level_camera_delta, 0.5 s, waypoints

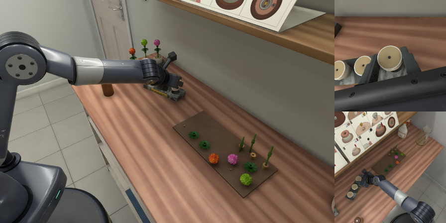R 11 498 744, 40 64 66, 85 0 -52, 43. Base. Camera 568, -3 66 75, 100 4 0

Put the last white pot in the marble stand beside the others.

R501513500500501500498 B500500500
